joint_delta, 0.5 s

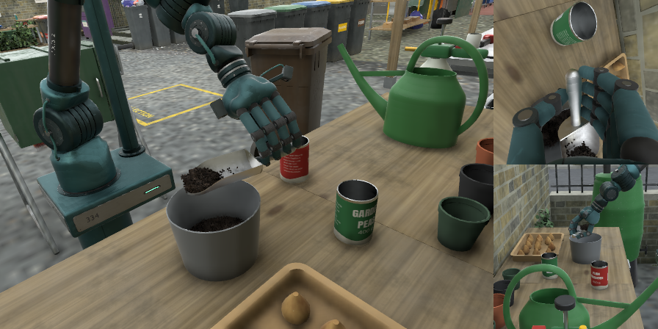R joints -27 17 114 15 13 38, 594 199 1007, 61 3 -79, 75 -34 57, 14, tips 0 -19 144, 35 12 146, 12 14 147, -12 13 147, -35 12 147. Camera 966 -201 1278, -66 57 -48, 68 73 -7

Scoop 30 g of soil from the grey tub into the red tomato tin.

R499501495504502511486t500526488i500489495m500483492r500489496l500492497
